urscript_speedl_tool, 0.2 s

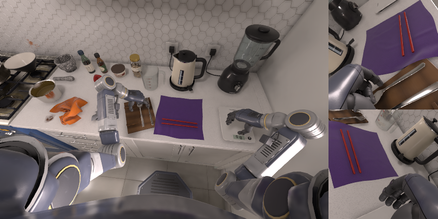R 325 529 241, 0 100 0, -57 0 82, 45, tips 15 17 124, 21 77 125, 4 77 125, -12 78 122, -28 80 109. L -142 602 396, 0 100 0, -97 0 -26, 54, tips 15 0 125, 15 -94 126, 6 -44 74, -10 -40 66, -21 -39 60. Base. Head 6 57. Camera 1095, 0 84 54, 100 0 0

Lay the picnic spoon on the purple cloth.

speedl(in_tool([0.000, 0.000, 0.000, 0.00, 0.00, 0.00]), a=5) # right
rq_move(137) # right
set_thumb([0.000, 0.000, 0.000]) # right
set_index([0.000, 0.000, 0.000]) # right
set_middle([0.000, 0.000, 0.000]) # right
set_ring([0.000, 0.000, 0.000]) # right
set_little([0.000, 0.000, 0.000]) # right
speedl(in_tool([-0.005, 0.001, 0.005, 0.00, 0.00, 0.00]), a=5) # left
rq_move(122) # left
set_thumb([0.001, -0.018, -0.004]) # left
set_index([0.000, 0.020, -0.001]) # left
set_middle([0.000, 0.000, 0.000]) # left
set_ring([0.000, 0.000, 0.000]) # left
set_little([0.000, 0.000, 0.000]) # left
set_base([0.000, 0.000, 0.00])
set_head([0.00, 0.00])
